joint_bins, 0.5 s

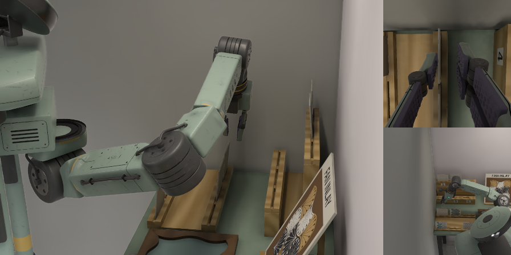R joints 55 106 -63 109 -58 85 -5, 653 122 150, 8 40 -91, 93 -35 -7, 24. Torso joints 618. Base. Camera 307 -1325 733, 15 92 -36, 98 -17 -3

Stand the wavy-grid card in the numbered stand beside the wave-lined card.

124 127 123 136 125 121 136 51 128 128 128 128
